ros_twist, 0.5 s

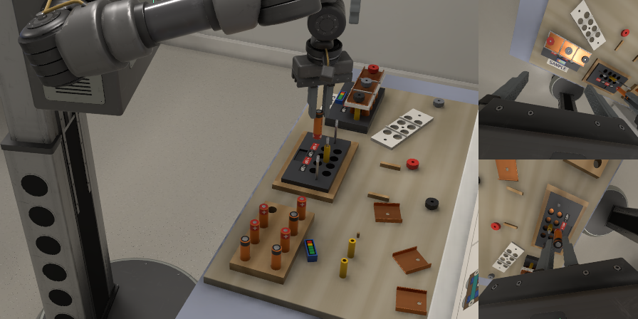R 491 -8 172, 0 -1 -100, -93 -37 1, 17. L 546 271 277, 0 0 -100, 0 -100 0, 110. Base. Camera 526 -1225 949, -13 79 -60, 99 16 -1

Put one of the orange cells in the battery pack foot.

right_twist: {linear: {x: 0.017, y: 0.034, z: -0.100}, angular: {x: 0.00, y: 0.01, z: -0.10}}
right_gripper: {position: 0.012}
left_twist: {linear: {x: 0.000, y: 0.000, z: 0.000}, angular: {x: 0.00, y: 0.00, z: 0.00}}
left_gripper: {position: 0.110}
cmd_vel: {linear: {x: 0.000, y: 0.000}, angular: {z: 0.000}}
